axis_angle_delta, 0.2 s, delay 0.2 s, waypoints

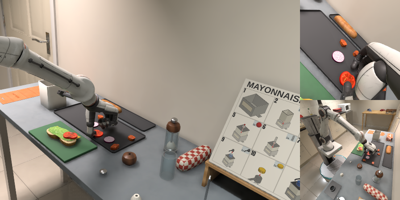R 652 223 9, 1 1 -100, 89 45 1, 26, tips 23 33 155, 23 100 157, 9 61 106, -14 57 94, -30 56 85. Base. Camera 176 -710 632, 57 72 -40, 80 -59 8

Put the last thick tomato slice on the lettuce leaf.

position: -0.1 -0.1 -1.3; rotation: -0.64 -0.48 -0.61 0.3; gripper: 2.7; thumb: 0.0 -0.1 0.0; index: 0.0 0.0 0.0; middle: 0.0 0.0 0.0; ring: 0.0 0.0 0.0; little: 0.0 0.0 -0.1
base: 0.0 0.0 0.0
